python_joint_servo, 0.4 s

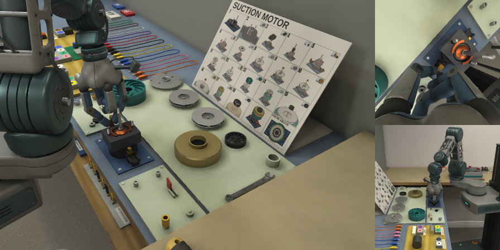R joints 43 -85 9 132 12 49 -135, 391 5 854, -5 -22 -97, -98 21 0, 2, tips 0 -12 157, -15 0 128, 0 9 158, 23 0 97. Torso joints 542. Base. Camera 22 -642 1349, 58 57 -58, 71 -71 1
arm.servo_j([0.752, -1.476, 0.158, 2.300, 0.208, 0.863, -2.352])
arm.gripper.move(0.002)
arm.move_thumb(0.000, -0.012, 0.157)
arm.move_index(-0.015, 0.000, 0.128)
arm.move_middle(0.000, 0.009, 0.158)
arm.move_ring(0.023, 0.000, 0.097)
torso.move(0.542)
base.move(0.000, 0.000, 0.000)

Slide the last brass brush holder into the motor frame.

arm.servo_j([0.753, -1.477, 0.175, 2.313, 0.203, 0.837, -2.342])
arm.gripper.move(0.000)
arm.move_thumb(0.000, 0.001, 0.150)
arm.move_index(-0.019, 0.000, 0.125)
arm.move_middle(0.000, -0.007, 0.148)
arm.move_ring(0.023, 0.000, 0.098)
